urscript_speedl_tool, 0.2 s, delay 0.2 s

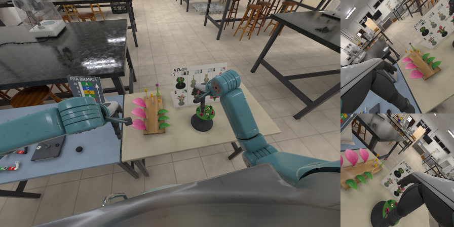R 138 458 417, 0 100 0, -23 0 97, 96, tips 15 -12 123, 21 106 124, 4 106 125. L -197 411 262, 0 100 0, 23 0 -97, 96, tips 15 12 123, 21 -106 124, 4 -106 125. Base. Head -13 53. Camera 1538, 0 80 60, 100 0 0

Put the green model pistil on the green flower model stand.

speedl(in_tool([0.000, 0.000, 0.000, 0.00, 0.00, 0.00]), a=5) # right
rq_move(0) # right
set_thumb([0.000, 0.000, 0.000]) # right
set_index([0.000, 0.000, 0.000]) # right
set_middle([0.000, 0.000, 0.000]) # right
speedl(in_tool([0.000, 0.000, 0.000, 0.00, 0.00, 0.00]), a=5) # left
rq_move(0) # left
set_thumb([0.000, 0.000, 0.000]) # left
set_index([0.000, 0.000, 0.000]) # left
set_middle([0.000, 0.000, 0.000]) # left
set_base([0.155, -0.148, -0.46])
set_head([0.00, 0.00])
